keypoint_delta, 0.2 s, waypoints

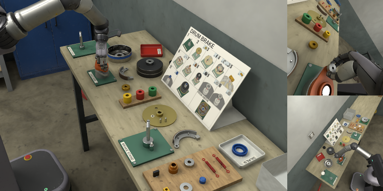R -187 805 1354, 0 100 0, 0 0 -100, 21, tips 13 23 104, 20 56 105, 5 56 105, -8 34 52. Base. Camera 898, 0 59 81, 100 0 0

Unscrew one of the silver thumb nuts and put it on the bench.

R500500500484499478516499520t500515496i499491498m500493498r500500498 B500500500
